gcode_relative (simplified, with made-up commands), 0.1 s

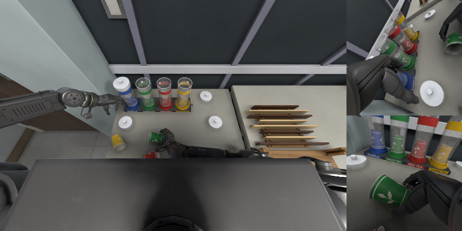R 305 74 -15, 6 52 -85, 99 -11 0, 61, tips 12 2 105, 18 77 105, 3 76 105, -11 76 102, -23 76 91. L 419 298 122, 0 0 -100, -62 79 0, 75, tips 13 5 104, 18 -83 105, 3 -83 105, -10 -83 102, -23 -82 89. Base. Head 0 63. Camera 116 2 648, 45 0 -89, 0 -100 0

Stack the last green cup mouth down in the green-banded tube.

T1 G91 G1 X0.0 Y0.2 Z-0.3 A0.0 B0.0 C0.0 S53.7
T1 M100 (middle) 0.0 -1.2 0.0
T1 M100 (ring) 0.0 -1.2 0.0
T1 M100 (little) 0.2 -1.4 0.1
